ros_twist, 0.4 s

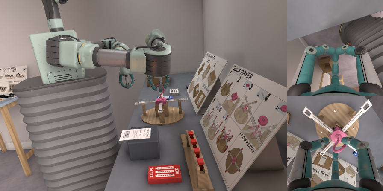R 454 -134 162, 0 1 -100, 24 97 1, 39, tips 0 -27 147, 24 13 147, -24 15 147. L 346 180 108, 0 0 -100, -16 -99 0, 0, tips 0 8 133, 7 -3 133, -7 -3 134. Base. Camera 138 -1005 431, 24 92 -31, 95 -29 -12

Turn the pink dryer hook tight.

right_twist: {linear: {x: -0.007, y: 0.004, z: -0.004}, angular: {x: 0.00, y: 0.01, z: -0.44}}
right_gripper: {position: 0.038}
right_thumb: {thumb_x: 0.000, thumb_y: 0.000, thumb_z: 0.000}
right_index: {index_x: 0.000, index_y: 0.000, index_z: 0.000}
right_middle: {middle_x: 0.002, middle_y: -0.003, middle_z: 0.000}
left_twist: {linear: {x: 0.000, y: 0.000, z: 0.000}, angular: {x: 0.00, y: 0.00, z: 0.00}}
left_gripper: {position: 0.000}
left_thumb: {thumb_x: 0.000, thumb_y: 0.000, thumb_z: 0.000}
left_index: {index_x: 0.000, index_y: 0.000, index_z: 0.000}
left_middle: {middle_x: 0.000, middle_y: 0.000, middle_z: 0.000}
cmd_vel: {linear: {x: 0.000, y: 0.000}, angular: {z: 0.000}}
